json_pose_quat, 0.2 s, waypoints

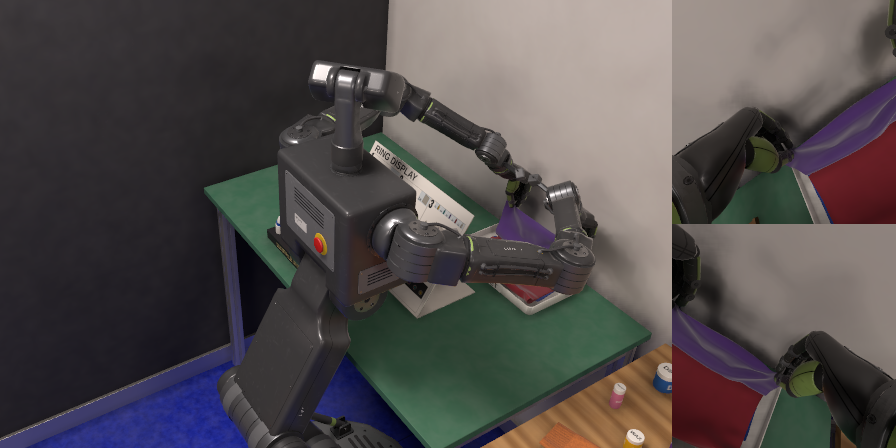R 634 -98 152, -1 11 -99, 100 6 0, 0, tips 16 40 124, 21 54 124, 5 49 121, -12 55 122, -27 57 109. L 645 105 142, 0 2 -100, -100 6 0, 0, tips 15 -39 124, 22 -53 124, 4 -50 121, -13 -55 122, -27 -57 109. Base. Camera -700 -1121 1347, 43 68 -59, 85 -53 1
{"right": {"position": [0.634, -0.098, 0.152], "rotation": [0.040, -0.683, -0.728, -0.039], "gripper": 0.000, "thumb": [0.016, 0.040, 0.124], "index": [0.021, 0.054, 0.124], "middle": [0.005, 0.049, 0.121], "ring": [-0.012, 0.055, 0.122], "little": [-0.027, 0.057, 0.109]}, "left": {"position": [0.645, 0.105, 0.142], "rotation": [0.006, -0.687, 0.726, 0.009], "gripper": 0.000, "thumb": [0.015, -0.039, 0.124], "index": [0.022, -0.053, 0.124], "middle": [0.004, -0.050, 0.121], "ring": [-0.013, -0.055, 0.122], "little": [-0.027, -0.057, 0.109]}, "base": [0.000, 0.000, 0.000]}

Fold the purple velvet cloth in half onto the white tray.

{"right": {"position": [0.631, -0.098, 0.146], "rotation": [0.042, -0.684, -0.728, -0.036], "thumb": [0.017, 0.045, 0.122], "index": [0.020, 0.047, 0.121], "middle": [0.004, 0.048, 0.120]}, "left": {"position": [0.643, 0.105, 0.137], "rotation": [0.006, -0.687, 0.726, 0.011], "thumb": [0.016, -0.045, 0.123], "index": [0.020, -0.048, 0.122], "middle": [0.004, -0.049, 0.120]}}
